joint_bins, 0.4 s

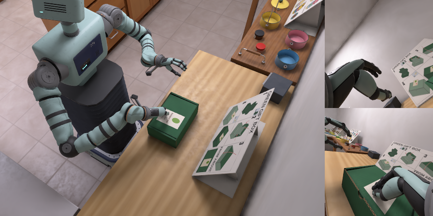R joints 51 41 -41 109 68 -60 61, 514 -15 98, -3 50 -86, 88 42 21, 0, tips 11 33 104, 18 40 105, 3 40 104. L joints 14 39 -29 134 -33 -63 92, 495 196 166, 91 -1 -42, -42 -6 -91, 48, tips 13 -9 105, 18 -69 106, 3 -70 105. Torso joints 232. Base. Camera 883 -554 1130, -31 45 -84, 86 51 -4

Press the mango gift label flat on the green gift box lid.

136 133 131 133 137 120 136 0 128 128 128 128 128 128 128 128 128 128 128 128 129 128 128 128 152 128 128 128 128 128 128 128 128 128 128 128 128 128
